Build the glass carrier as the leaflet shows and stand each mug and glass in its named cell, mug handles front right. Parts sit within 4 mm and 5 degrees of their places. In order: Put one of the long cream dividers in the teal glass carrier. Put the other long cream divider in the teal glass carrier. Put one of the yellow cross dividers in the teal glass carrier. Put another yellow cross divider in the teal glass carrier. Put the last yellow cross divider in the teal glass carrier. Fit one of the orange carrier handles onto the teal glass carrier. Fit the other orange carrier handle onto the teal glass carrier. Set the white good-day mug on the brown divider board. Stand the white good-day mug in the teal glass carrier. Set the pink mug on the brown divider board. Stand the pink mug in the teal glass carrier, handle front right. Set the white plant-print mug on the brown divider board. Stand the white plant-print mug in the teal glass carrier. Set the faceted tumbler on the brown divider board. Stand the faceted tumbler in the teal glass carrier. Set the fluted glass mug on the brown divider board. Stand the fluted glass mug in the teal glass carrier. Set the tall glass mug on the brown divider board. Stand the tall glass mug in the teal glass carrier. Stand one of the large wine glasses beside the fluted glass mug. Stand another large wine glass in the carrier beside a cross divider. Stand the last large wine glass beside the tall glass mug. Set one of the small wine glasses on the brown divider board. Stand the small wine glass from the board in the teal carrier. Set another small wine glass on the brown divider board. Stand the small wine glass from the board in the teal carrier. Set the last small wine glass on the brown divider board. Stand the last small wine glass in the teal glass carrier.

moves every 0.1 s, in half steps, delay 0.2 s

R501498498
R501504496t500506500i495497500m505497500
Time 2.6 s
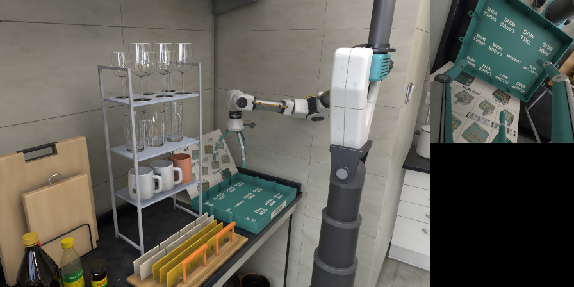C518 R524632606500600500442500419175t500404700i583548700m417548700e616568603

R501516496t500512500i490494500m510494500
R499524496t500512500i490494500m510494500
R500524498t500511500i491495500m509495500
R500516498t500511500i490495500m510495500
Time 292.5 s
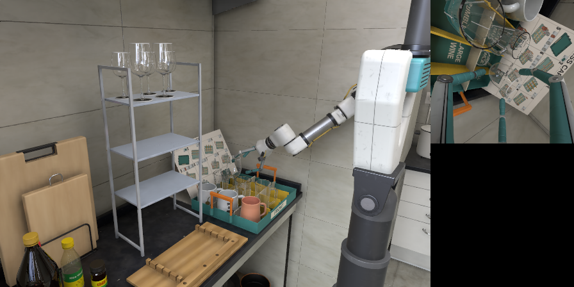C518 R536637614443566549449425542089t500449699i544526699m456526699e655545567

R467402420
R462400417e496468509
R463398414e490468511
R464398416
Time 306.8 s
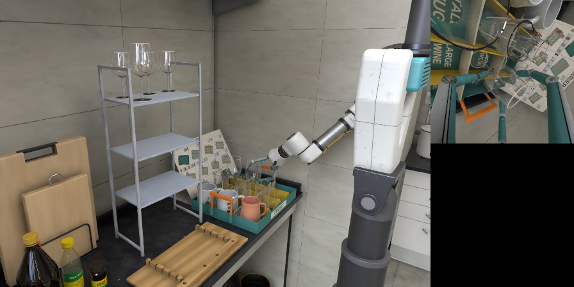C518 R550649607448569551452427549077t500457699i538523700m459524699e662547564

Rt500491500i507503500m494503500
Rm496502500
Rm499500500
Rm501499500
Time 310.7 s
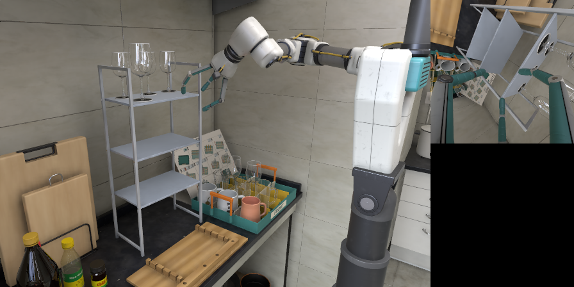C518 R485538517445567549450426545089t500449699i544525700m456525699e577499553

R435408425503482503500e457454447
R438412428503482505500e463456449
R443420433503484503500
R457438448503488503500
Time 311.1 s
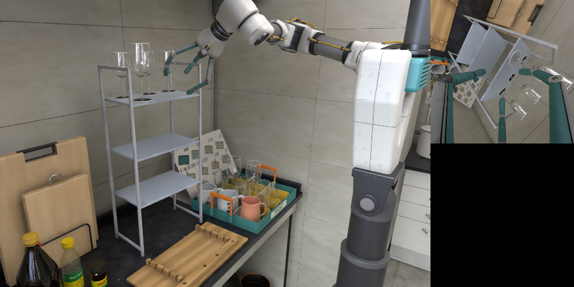C518 R473522504440566544447425539089t500449699i544525700m456525699e568490543

R473456463501492504500
R487478480
R496488491500498502500
hold
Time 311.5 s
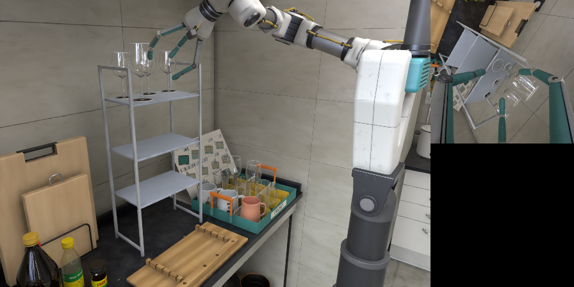C518 R465512495436565541445424534089t500449699i544525700m456525699e565485537

hold
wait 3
R501502496
hold
hold
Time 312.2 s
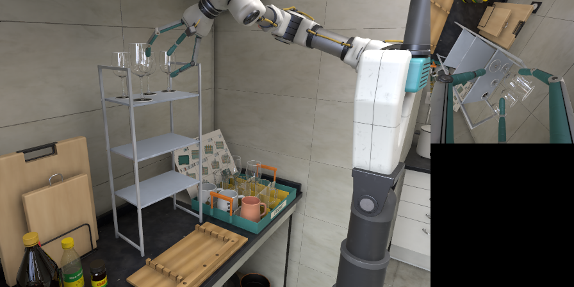C518 R465511495435564541446423534089t500449699i544525700m456525699e565485537

hold
R489498507500498500500
R475496518
R462496532500496500500
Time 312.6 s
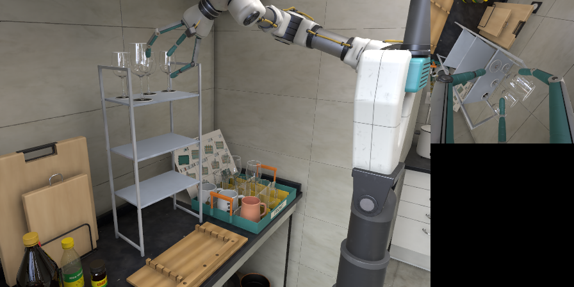C518 R464512495435564541445423534089t500449699i544525700m456525699e565486537

R455496537500496500500
R452496540500494500500
R454496540e504506507
R456496533500496502500
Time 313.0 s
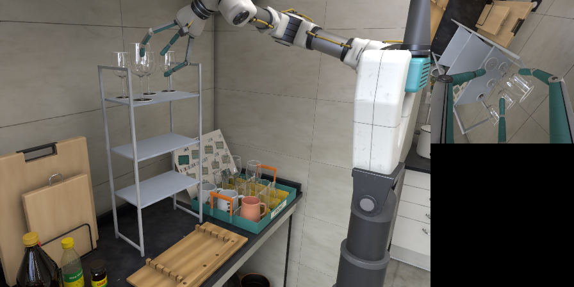C518 R457511502434565539444424533089t500449699i544525700m456525699e565487538

R463496527
R466498520
R467498518
R469498516
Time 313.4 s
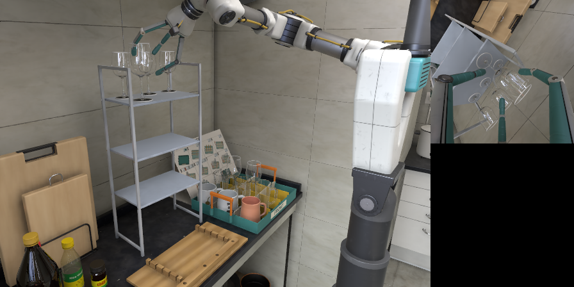C518 R450511508433564538444423532089t500449699i544525700m456525699e565488538

R474498510
R485498506
R494496499
hold
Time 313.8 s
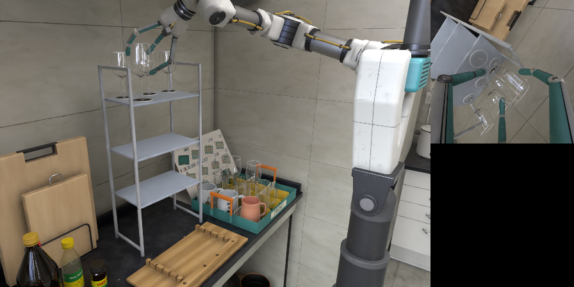C518 R445511511433564538444423532089t500449699i544525700m456525699e563489537

Rt500503500i498499500m503499500
Rt500505500i496498500m505498500
Rt500505500i496498500
Rt500505500i496498500m504497500
Rt500505500i496498500m504497500
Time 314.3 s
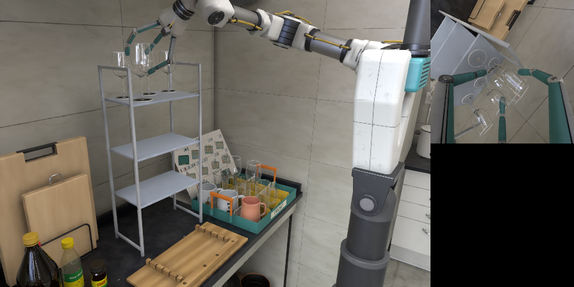C518 R445511511433564538444423532080t500454699i540523700m460524699e563489537

Rt500505500i496498500m501500500
Rt500505500i499500500m500501500
Rt500502500i497498500m503498500
Rt500505499i491495499m510494499
Rt500509498i485492497m516490497
Rt500510498i484492497m516491497
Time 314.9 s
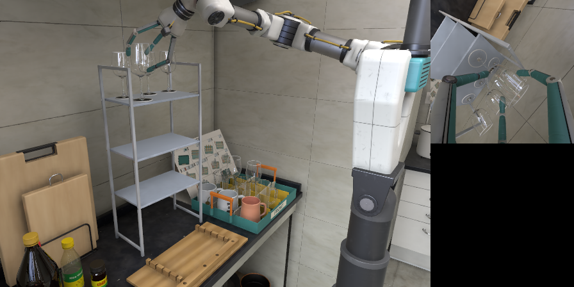C518 R445511511433564538444423532073t500460699i538522700m461522699e563489537

hold
Rm516492498
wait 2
R506490492
R513484487
R526480478
R536484469i485494498m516493498e510488506
R545486463e512486507
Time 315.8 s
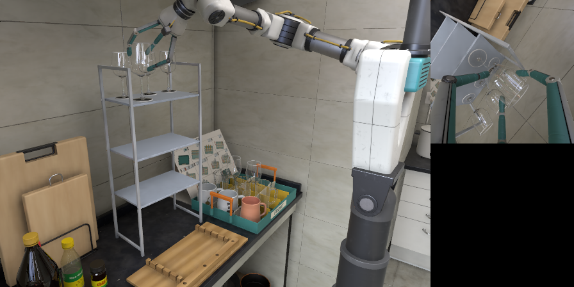C518 R446510510433564538444423532072t500460699i538521699m461521699e564488537

R552488457e512484505
R561490446
R573490435i484494498m517494498
R580488430
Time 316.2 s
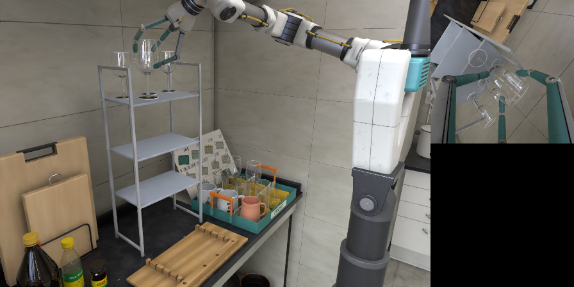C518 R455508503433564538444423532072t500460699i538521699m461521700e566485538

R584490431e508482500
R586504455500500498500e518490514
R587522486e541484534
R582544532499500496500i483495497m517494497e563494557
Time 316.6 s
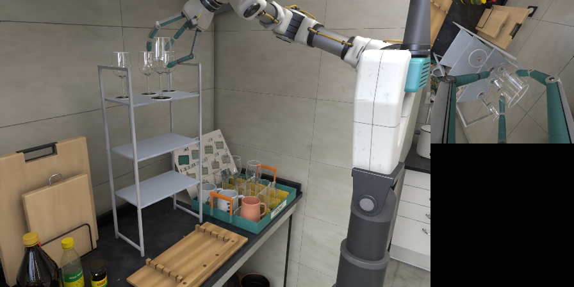C518 R469507492433564538445423531072t500461699i538521700m462522700e567483539

R571558567497500495500e577514574
R566566587e580538580
R561568593497502495500e582552579
R561564593497504495500e584552571
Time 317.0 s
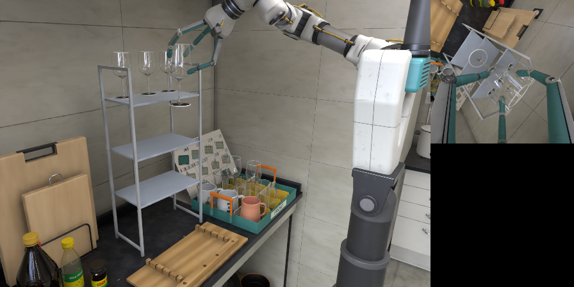C518 R481515499434565537443424532071t500461699i538522700m462522700e579484550

R561562593497508495500e587550564
R561556593499512496500e588548557
R560552597499514496500e590546551
R560548599499518496500e591542544
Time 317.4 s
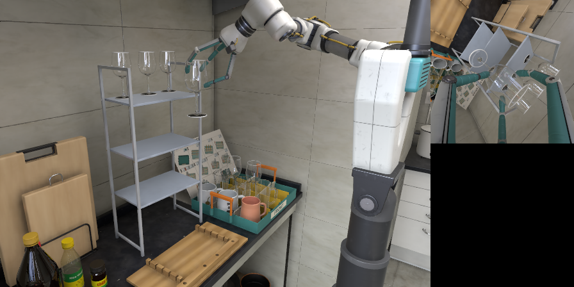C518 R492527517436568537442426535071t500461699i538522700m462522700e594493562

R559542601499522496500e589536539
R559540601499524496500e585534531
R557538604499526496500e585534527
R559538603499526496500e588532524
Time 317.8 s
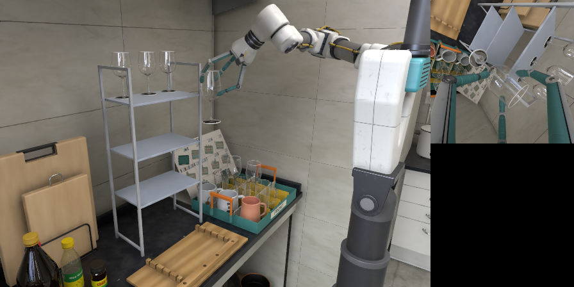C518 R503536536442569543445428542071t500461699i538522700m462522700e609500569

R559540603499526496500t500507499i483495497m517495497e587532521
R563542600500524498500e590534516
R564548596500522498500
R567554591500520498500
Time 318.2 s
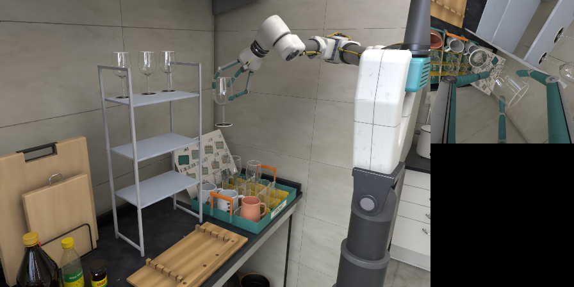C518 R516544558452571551452430552071t500461699i538522699m462522700e624505572

R569562584500518498500
R572568578500516498500i483496497
R576576568500512500500t500506499m517496497
R577584558500508500500
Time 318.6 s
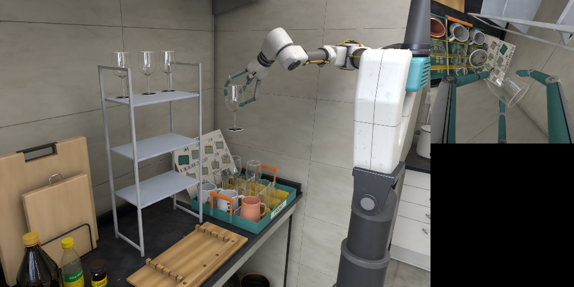C518 R526554573458572555457430557071t500461699i538522699m462522700e639513573

R579588547
R579594537
R579598529502498500500t500505500
R578602519502496500500
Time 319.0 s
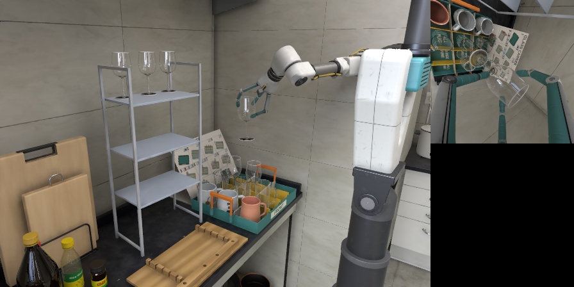C518 R540569584461572557459431560071t500462699i538522699m462522699e657520571

R579602512502494501500
R578604506500492502500i483496497
R578606506500492502500
R578606506500492502500
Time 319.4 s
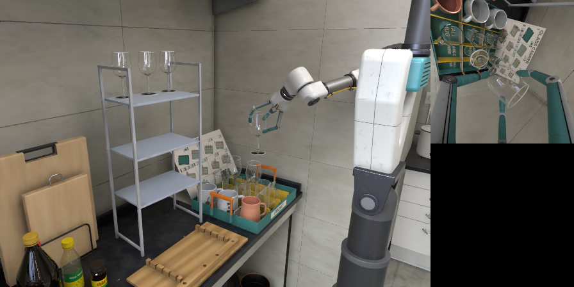C518 R554588588459571557458430558071t500462699i538522699m462522699e673524565

R577608504502492501500
R571610504502492500500m518496497
R560614502502492500500
R539612501
